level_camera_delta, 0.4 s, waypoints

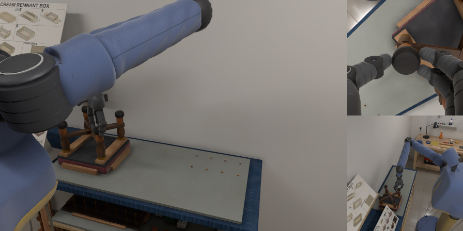R -316 570 1105, 0 100 2, -51 -1 86, 41, tips 0 -32 176, 15 31 177, -15 31 178. Base. Camera 801, 0 41 91, 100 -1 0

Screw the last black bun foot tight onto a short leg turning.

R502500501500429499507t500497500i500503500m500503500
